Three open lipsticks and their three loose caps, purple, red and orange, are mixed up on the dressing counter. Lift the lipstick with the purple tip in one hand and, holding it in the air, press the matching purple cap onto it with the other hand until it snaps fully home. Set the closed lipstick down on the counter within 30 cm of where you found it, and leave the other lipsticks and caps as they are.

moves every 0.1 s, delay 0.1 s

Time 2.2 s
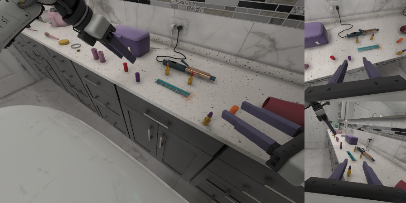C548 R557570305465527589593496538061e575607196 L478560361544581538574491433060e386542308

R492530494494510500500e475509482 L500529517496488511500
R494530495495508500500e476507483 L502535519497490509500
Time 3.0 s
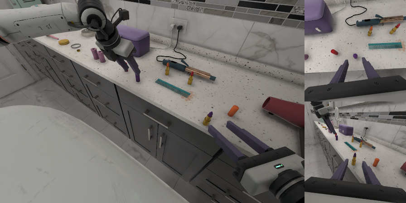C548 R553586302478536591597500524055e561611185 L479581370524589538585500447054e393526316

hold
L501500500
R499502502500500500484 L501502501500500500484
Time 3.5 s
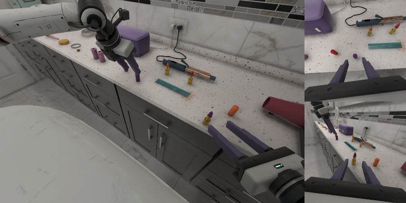C548 R553587302478536591597500524055e561612185 L479581371524589539585500447054e394526316

R493518519 L508521512
R492518521 L508523512
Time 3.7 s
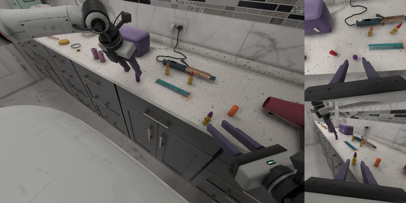C548 R552589305478536591597500524038e560612186 L481584373524589538585500447054e395524318

R494514517 L507519509
R497510512 L504513506
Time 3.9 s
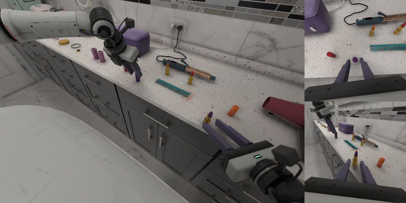C548 R550593310478536591597500524039e558612188 L483589375524589538585500447038e398522320

R499504506 L502506503
hold
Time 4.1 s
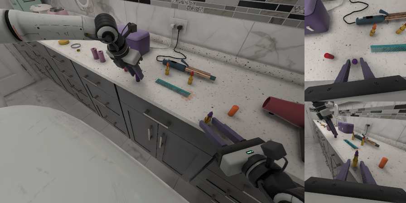C548 R549596313478536591597500524039e557612189 L484592377524589538585500447038e399522321

hold
R499500500500500500462 L500500500500500500462
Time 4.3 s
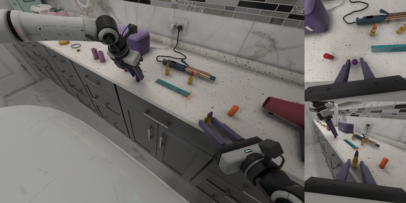C548 R549596313478536591597500524039e557612189 L484593377524589539585500447038e400522321

hold
hold
hold
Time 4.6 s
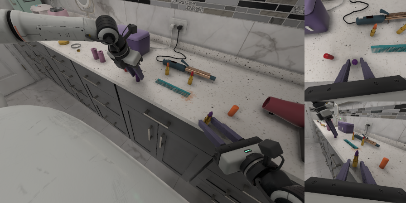C548 R549596313478536591597499524038e557613189 L484593377524589539585500447037e400522321

hold
hold
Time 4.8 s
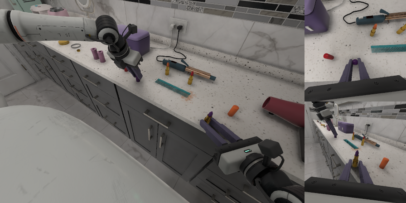C548 R549596313478536591597500524020e557613189 L484593377524589539585500447020e400522321

hold
hold
R501496500 L500488500
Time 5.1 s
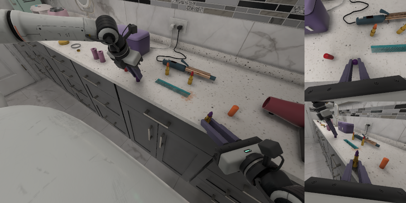C548 R549596313478536591597500524020e557613189 L484593377524589539585500447020e400522321

R500491500 L500474499e498499498
R499485501 L502460498500504500500
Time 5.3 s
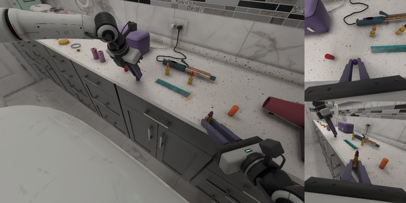C548 R549595313478536591597500524020e557613190 L484589377524589539585500447020e399521321

R499481503 L506453496499508500500
R498479507 L514453490499513500500
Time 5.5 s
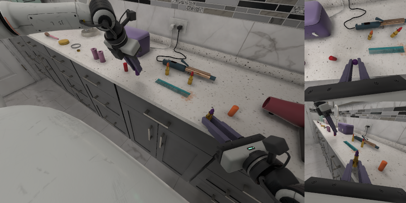C548 R549591314478536591597500524020e557612192 L484580376526589538583500444020e399521320

R497478510 L521460484500517500500
R496480514 L528469478500519500500
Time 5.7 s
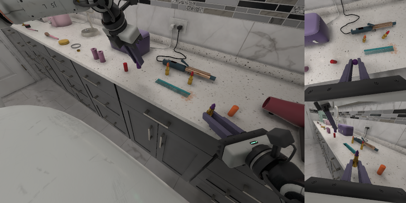C548 R548587315478536591597500524020e558612196 L488570374529589534576500435020e399518320

R495484517 L533477474500520500500e513485505
R494489519 L537484472500520500500e516486507
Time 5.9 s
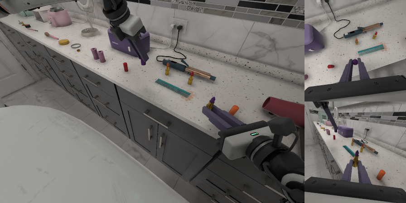C548 R548582319478536591597499524020e559611203 L494564368534589530566500425020e402514320

R494493519 L538489470500519500500e518485507
R495497515 L538491470500519499500e520486507
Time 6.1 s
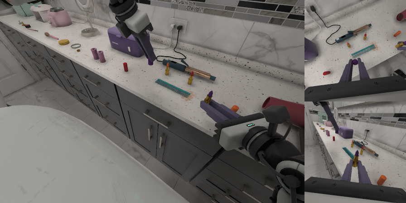C548 R546580323478536591597499524020e558610208 L502561362537589525554501416020e405511322

R497499510 L538491469499519499500
R498500505 L538491469499519499500
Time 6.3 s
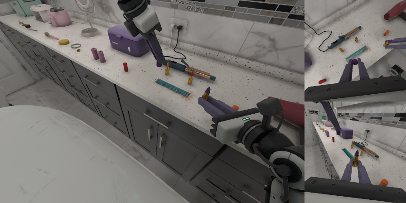C548 R545580326478536591597500524020e558609212 L511559355541589519541500409020e410507323

L538491469500520500500
R500500500 L537491469500520500500
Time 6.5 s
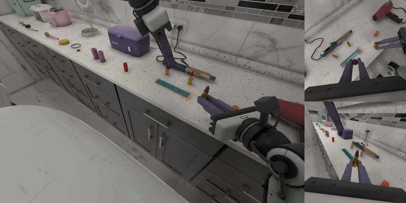C548 R545580327478536591597499524020e558609213 L519557348543589512528500404020e415504324

L537491469500519500500e530490507
L539490469500516499500e533491507
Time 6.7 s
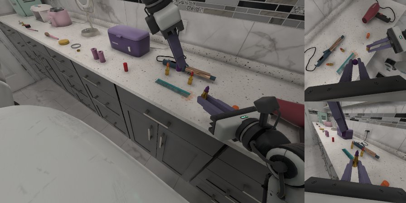C548 R545580327478536591597499524020e558609213 L527555341544590506513500401020e421500326

L541491468499513499500e535489504
L538499470e534489501
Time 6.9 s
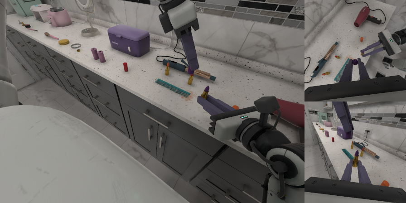C548 R545580327478536591597499524020e558609213 L535553334545590501501500400020e429498327

L532508475500502499500e528492500
L518512485e516497501
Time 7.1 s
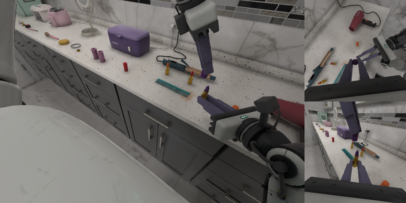C548 R545580327478536591597499524020e557609213 L543553328544590499498500400020e436495327

L505512495e505502502
L499508500
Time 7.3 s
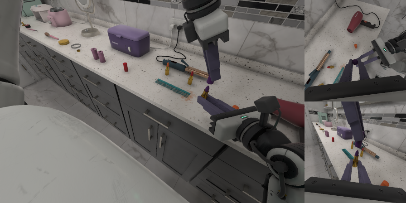C548 R545580327478536591597500524020e557609213 L546556325545589499497500400020e441494327

hold
hold
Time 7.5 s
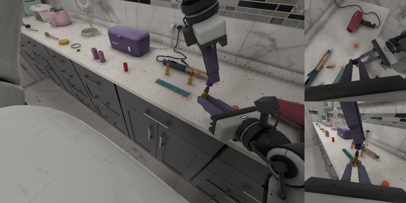C548 R545580327478536591597500524020e558609213 L546557325545589499497500400020e441495328

hold
L500500501
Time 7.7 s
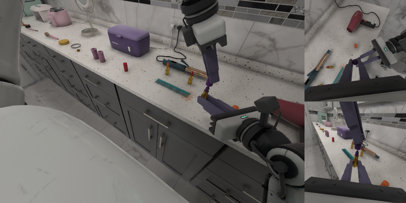C548 R545580327478536591597500524020e558609213 L546557326545589499497500400020e440495328

hold
L500502500
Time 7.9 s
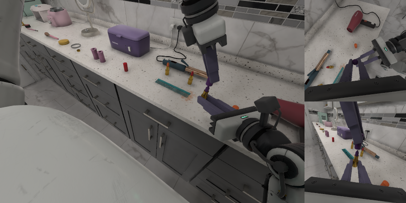C548 R545580327478536591597499524020e558609213 L546557326545589499497500400020e440495328

L501506500
L501509501
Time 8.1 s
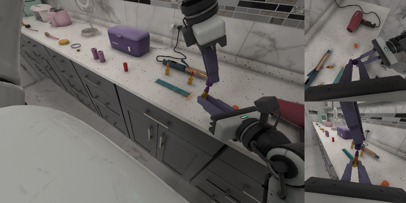C548 R545580327478536591597499524020e558609213 L546558326545589499497500400020e441495328

L500511501
L500511500
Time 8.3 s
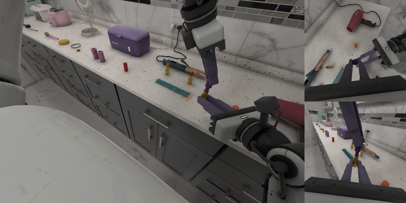C548 R545580327478536591597499524020e558609213 L546560326545589499497500400020e441495328

L500509500
L500506500
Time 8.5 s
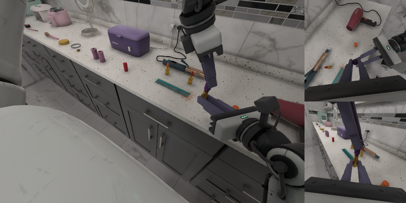C548 R545580327478536591597499524020e558609213 L546562326545589499497500400020e441496328

L500504500
L500504500
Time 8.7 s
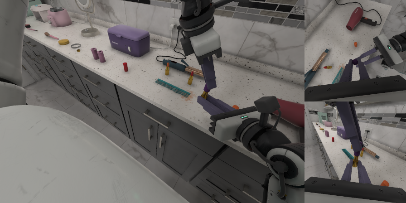C548 R545580327478536591597499524020e558609213 L546563326545589499497500400020e441496329

L500505500
L500504500
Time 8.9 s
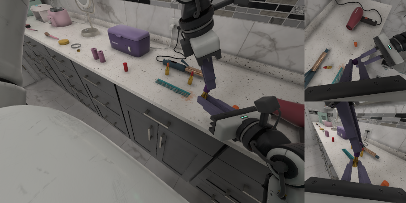C548 R545580327478536591597499524020e558609213 L547564326545589499498500400020e441497329

hold
hold
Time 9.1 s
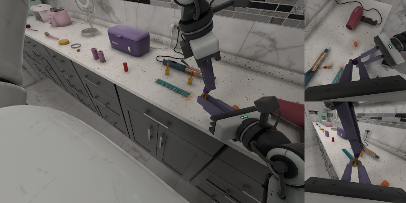C548 R545580327478536591597499524020e558609213 L546565326545589499497500400020e441497329

hold
L500505500
L500510500
L500513500
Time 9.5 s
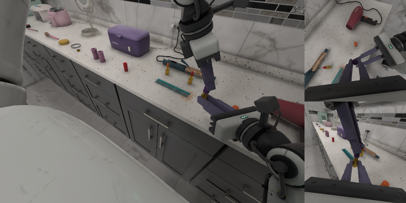C548 R545580327478536591597499524020e558609213 L546566326545589499497500400020e441497329

L499513500499500501500
L499513500
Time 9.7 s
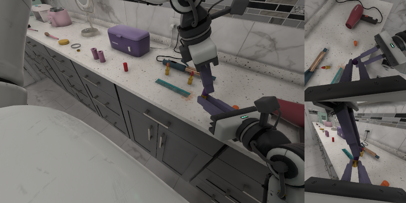C548 R545580327478536591597500524020e558609213 L546569326545589499497500400020e442498329

L499514500499500501500
L498515500499500502500e503507504
